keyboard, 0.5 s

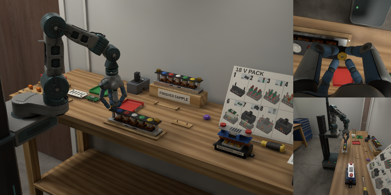R -164 782 1710, 0 100 0, -33 0 94, 30, tips 0 -25 157, 24 0 157, 0 25 157, -25 0 158. Base. Camera 875, 0 40 92, 100 0 0

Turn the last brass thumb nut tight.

> d1 f2 q59 x9 thumb 0 5 0 index -4 0 0 middle 0 -4 0 ring 5 0 0
